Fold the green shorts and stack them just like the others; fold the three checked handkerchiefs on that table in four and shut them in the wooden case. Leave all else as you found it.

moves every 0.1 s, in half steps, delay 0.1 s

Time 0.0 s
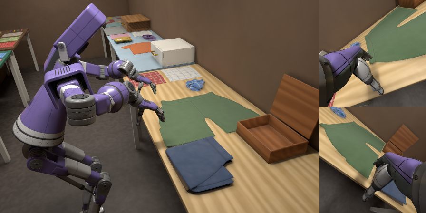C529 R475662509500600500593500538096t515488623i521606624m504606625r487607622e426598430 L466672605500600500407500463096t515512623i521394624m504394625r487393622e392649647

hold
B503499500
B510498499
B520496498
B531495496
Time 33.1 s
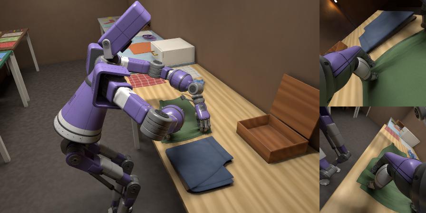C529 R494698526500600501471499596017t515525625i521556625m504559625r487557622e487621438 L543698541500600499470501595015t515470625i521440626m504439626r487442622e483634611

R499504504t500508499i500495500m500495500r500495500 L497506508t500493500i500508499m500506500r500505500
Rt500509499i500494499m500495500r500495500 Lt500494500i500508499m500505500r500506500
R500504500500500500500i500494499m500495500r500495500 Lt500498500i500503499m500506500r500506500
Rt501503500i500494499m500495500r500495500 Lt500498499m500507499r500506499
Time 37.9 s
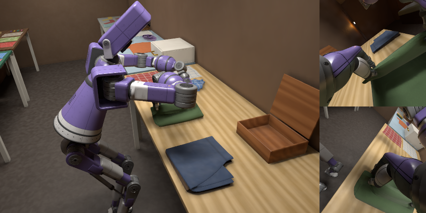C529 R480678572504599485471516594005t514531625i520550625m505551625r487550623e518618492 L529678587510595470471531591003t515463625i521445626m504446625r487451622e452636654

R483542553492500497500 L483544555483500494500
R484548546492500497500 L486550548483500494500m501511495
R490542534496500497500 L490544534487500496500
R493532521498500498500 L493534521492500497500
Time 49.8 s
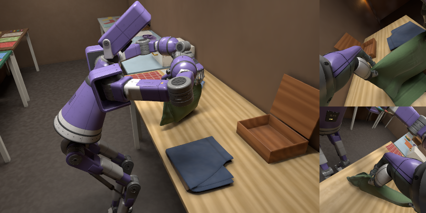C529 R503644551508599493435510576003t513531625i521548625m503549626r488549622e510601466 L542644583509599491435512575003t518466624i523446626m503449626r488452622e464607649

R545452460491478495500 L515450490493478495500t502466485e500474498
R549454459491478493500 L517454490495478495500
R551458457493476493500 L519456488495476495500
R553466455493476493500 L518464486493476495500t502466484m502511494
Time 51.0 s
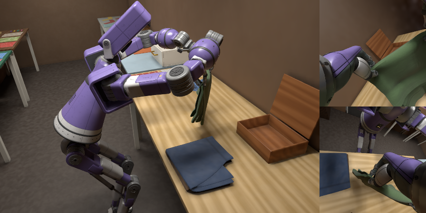C529 R543624525528596493408528528003t514531625i521549625m503549626r488548622e511592471 L558625573528596492408529528003t518465625i524446626m508449626r488452622e471594639

R575492472497478492500e502462534 L534490480499476492500
R571496473497478492500e502470534 L532496480499478494500
R558498479497482492500e502478530 L526496485497484494500
R542498485497488494500e501484526 L519498488498488496500
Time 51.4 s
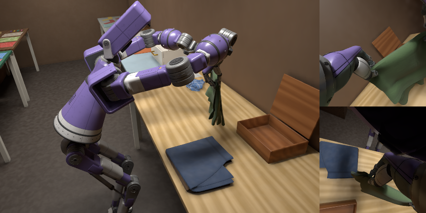C529 R558623519532595497406532513003t514531625i521549625m503549626r488548622e511586479 L565623569533594495407533513003t518465625i524446626m508449626r488452622e476592631

R523500493498494496500e502496516
L502498498
R500500500 L500498500
R498498500500500498500
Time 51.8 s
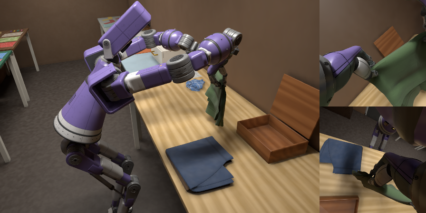C529 R561623518533594497406534510003t514532625i521549625m503549626r488548622e512585481 L566623568534594496406534510003t518465625i524446626m508449626r488452622e477592629

hold
R500500500
hold
hold
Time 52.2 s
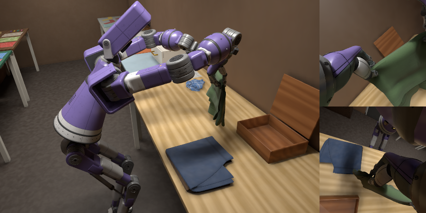C529 R561623518534594497407534510003t514532625i521549625m503549626r488548622e512585480 L566623568534594496407534510003t518465625i524446626m508449626r488452622e477592629

hold
hold
hold
hold
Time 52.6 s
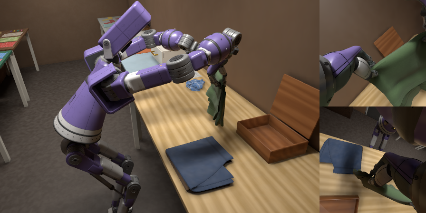C529 R561623518534594497407534510003t514532625i521549625m503549626r488548622e512585480 L566623568534594496407534510003t518465625i524446626m508449626r488452622e477592629

hold
hold
hold
hold
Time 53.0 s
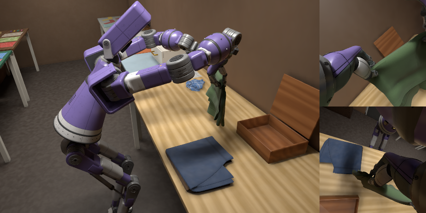C529 R561623518534594497407534510003t514532625i521549625m503549626r488548622e512585480 L566623568534594496406534510003t518465625i524446626m508449626r488452622e477592629

hold
hold
hold
hold
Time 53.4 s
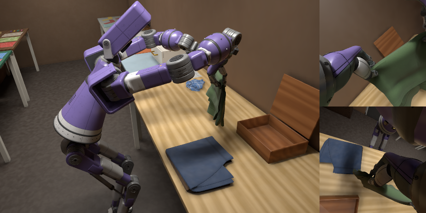C529 R561623518534594497407534510003t514532625i521549625m503549626r488548622e512585480 L566623568534594496406534510003t518465625i524446626m508449626r488452622e477592629

hold
hold
hold
hold
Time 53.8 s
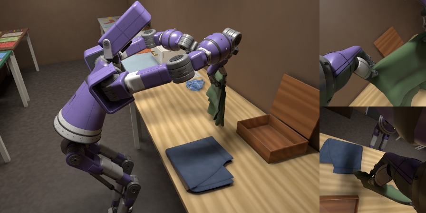C529 R561623518534594497407534510003t514532625i521549625m503549626r488548622e512585480 L566623568534594496406534510003t518465625i524446626m508449626r488452622e477592629

hold
hold
hold
hold
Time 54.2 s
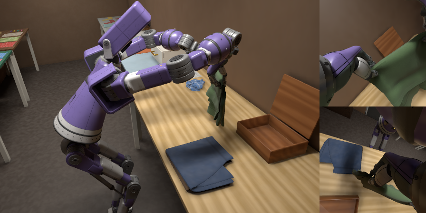C529 R561623518534594497407534510003t514532625i521549625m503549626r488548622e512585480 L566623568534594496407534510003t518465625i524446626m508449626r488452622e477592629

hold
hold
hold
hold
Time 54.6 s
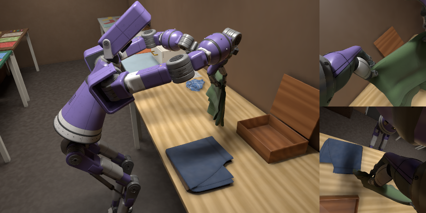C529 R561623518534594497407534510003t514532625i521549625m503549626r488548622e512585480 L566623568534594496406534510003t518465625i524446626m508449626r488452622e477592629

hold
hold
hold
hold
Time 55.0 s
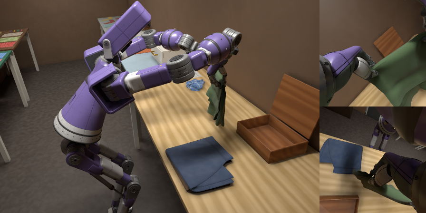C529 R561623518534594497407534510003t514532625i521549625m503549626r488548622e512585480 L566623568534594496407534510003t518465625i524446626m508449626r488452622e477592629

hold
hold
hold
hold
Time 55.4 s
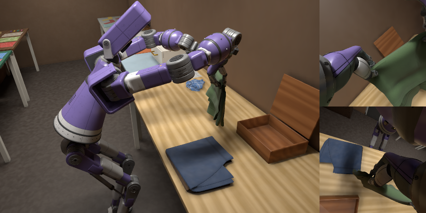C529 R561623518534594497407534510003t514532625i521549625m503549626r488548622e512585480 L566623568534594496406534510003t518465625i524446626m508449626r488452622e477592629

hold
hold
hold
B500498501
B499495502
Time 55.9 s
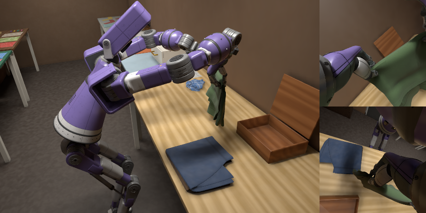C529 R561623518534594497407534510003t514532625i521549625m503549626r488548622e512585480 L566623568534594496407534510003t518465625i524446626m508449626r488452622e477592629

B497492504
B496490505
B496488506
B495485508
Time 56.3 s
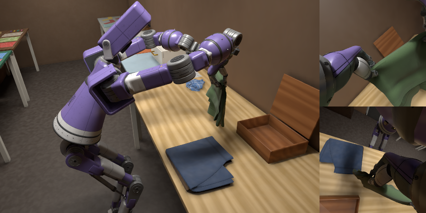C529 R561623516534594497406534509003t514532625i521549625m503549626r488548622e512585477 L566623566534594496406534509003t518465625i524446626m508449626r488452622e476592626

B494482509
B493480510
B492478511
B492476512
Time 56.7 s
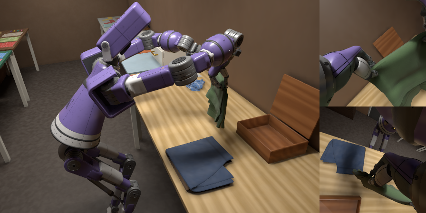C529 R562623512534594498406534506003t514532625i521549625m503549626r488548622e514585471 L565623562534594497406534506003t518465625i524446626m508449626r488452622e473592619

L500500500 B491473514
B491472514
B490470515
B489468516
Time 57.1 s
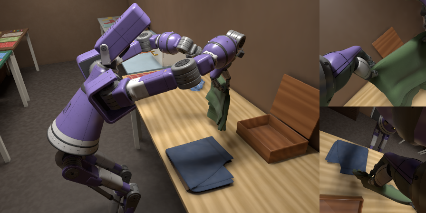C529 R563623506534594499406534502003t514532625i521549625m503549626r488548622e517585463 L564623556534594499406534502003t518465625i524446626m508449626r488452622e469592608

B489467517
B489465518
Lm497512494 B488465518
B488463518
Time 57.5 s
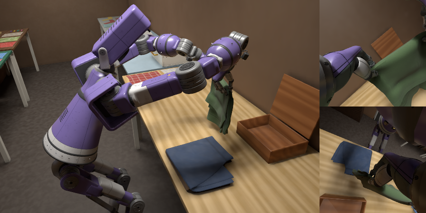C529 R564623499534594501406534497003t514532625i521549625m503549626r488548622e521585453 L563623549534594501406534497003t518465625i524446626m508449626r488452622e466592596

B488462519
B487462519
B487461520
B487461520
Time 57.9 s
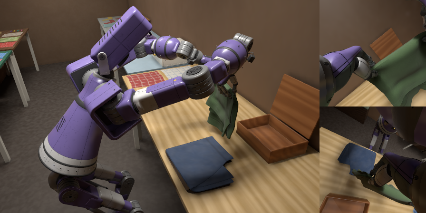C529 R567623490534594503406534492003t514532625i521549625m503549626r488548622e526585442 L562623540534594503406534492003t517465624i524446626m505448626r488452622e462592581

B487461520
B487461520
B487460520
B487461519
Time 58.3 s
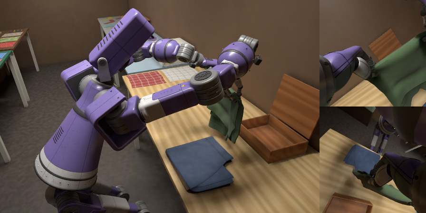C529 R570623482534594505407534486003t514532625i521549625m503549626r488548622e532585431 L562623531534594505407534486003t517465624i524446626m505448626r488452622e460592566

B487462519
B487462519
B488463519
B488464518
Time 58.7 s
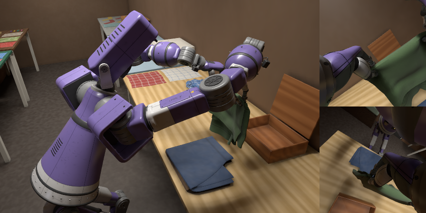C529 R573623473533594507408534480003t514532625i521549625m503549626r488548622e539585421 L562623522533594507408534480003t517465624i524446626m505448626r488452622e458592551

B488464518
B489466517
B490468516
B490469516
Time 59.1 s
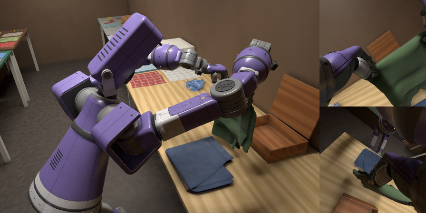C529 R576623466533594509409534475003t514532625i521549625m503549626r488548622e545585412 L563623514533594509409534476003t517465624i524446626m505448626r488452622e458592538

B490471515
B490473514
B491475512
B493478511
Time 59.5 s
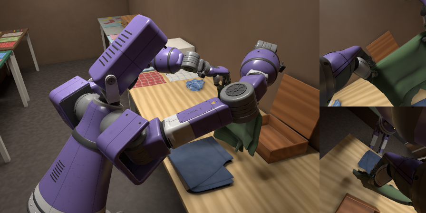C529 R579623460532594511411534471002t514532625i521549625m503549626r488548622e550585405 L564623508533594510410534472003t517465624i524446626m505448627r488452622e458592527

B494480510
B494482509
B494484508
B495487507
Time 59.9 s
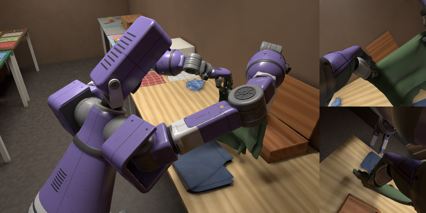C529 R582623457532594511411534469002t514532625i521549625m503549626r488548622e554585401 L565623504532594511411534469003t517465624i524446626m505448627r488452622e458592520

B496489506
B497492504
B498494503
hold
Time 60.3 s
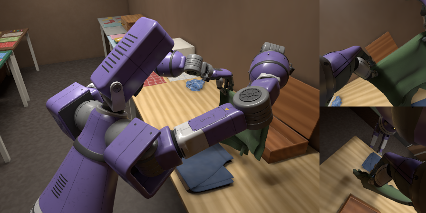C529 R583623454532594512412534467002t514532625i521549625m503549626r488548622e556585399 L566623501532594512412534467003t517465624i524446626m505448627r488452622e458592516

hold
hold
hold
hold
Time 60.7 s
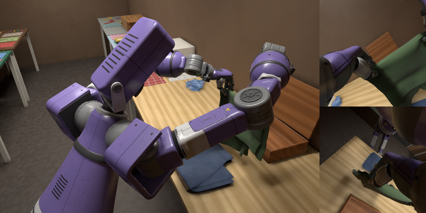C529 R583623455532594512412534467002t514532625i521549625m503549626r488548622e556585399 L566623502532594512412534467003t517465624i524446626m505448627r488452622e458592516

hold
hold
hold
hold
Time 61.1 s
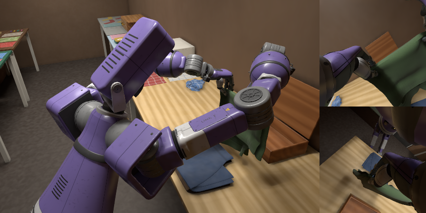C529 R583623454532594512412534467002t514532625i521549625m503549626r488548622e556585399 L566623501532594512412534467003t517465624i524446626m505448627r488452622e458592516

hold
hold
hold
hold
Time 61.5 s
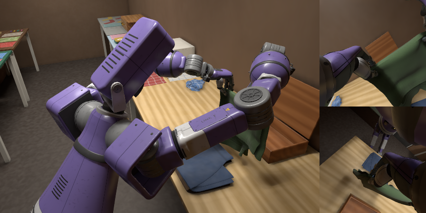C529 R583623454532594512412534467002t514532625i521549625m503549626r488548622e556585399 L566623501532594512412534467003t517465624i524446626m505448627r488452622e458592516

hold
hold
hold
R502502512500500498500 L502500512
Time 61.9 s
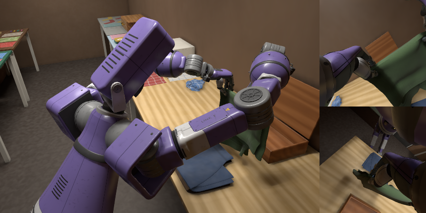C529 R583623454532594512412534467002t514532625i521549625m503549626r488548622e556585399 L566623501532594512412534467003t517465624i524446626m505448627r488452622e458592516

R506504528501500496500 L505504526
R504508544501500494500 L503508542
R500512550503500494500 L498514551
R486522534503498494500 L484522536502498498500
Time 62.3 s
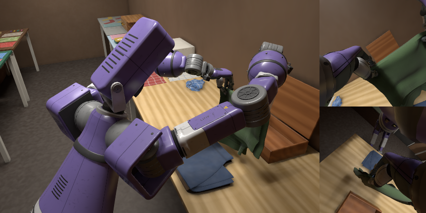C529 R584625461535593513413537467002t514532625i521549625m503549626r488548622e554586406 L566624508532594512412534467003t517465624i524446626m505448627r488452622e457595518

R471530510501498494500 L471530510501498496500
R460532489501500496500 L460532489501500494500
R455530482e512504454 L453530482501500496500e461512523
R453534482 L451536482502500498500
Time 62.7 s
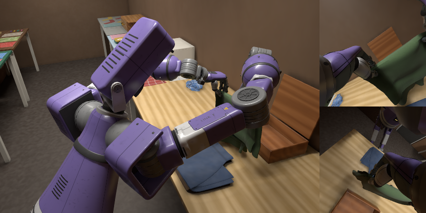C529 R577631463538591514415541468002t514532625i521549625m503549626r488548622e556588399 L560631510535593513413537467003t517465624i524446626m505448627r488452622e449599523

R455534482 L456536483502500498500
R456538483 L458540483500500498500
R458540483 L458540483500500498500
R460540483 L458540483502500498500
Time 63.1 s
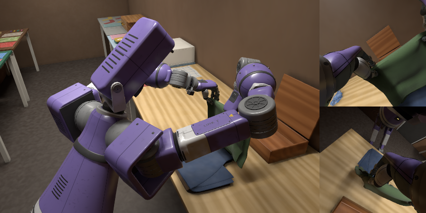C529 R567639459538591514415541468002t514532625i521549625m503549626r488548622e558591392 L550639506537592513414539468003t517465624i524446626m505448627r488452622e442604527

R460540483 L458542483502500498500e475522509
R458540483 L458542483e473522509
R460540483500500500500e503508479 L460540483500500498500e477526507
R460542483e502508482 L460542483499500496500e474532505
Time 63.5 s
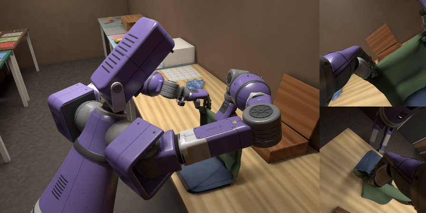C529 R558648456538591514415541468002t514532625i521549625m503549626r488548622e559594388 L541648502539591514415541468003t517465624i524446626m505448627r488452622e436610529

R460540483 L458542485e472532506
R460540483500500500500 L460542483502500498500e474530505
R462540485 L462540485e478528503
R477524491 L477524491e486516502
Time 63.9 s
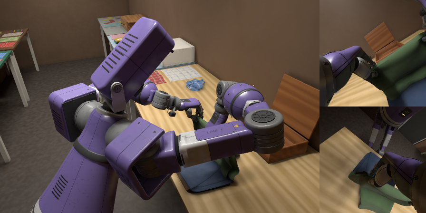C529 R549657452539591514415541468002t514532625i521549625m503549626r488548622e560597385 L532658499541590515416544468003t517465624i524446626m505448627r488452622e431616530

L492508497
R500500500
hold
hold
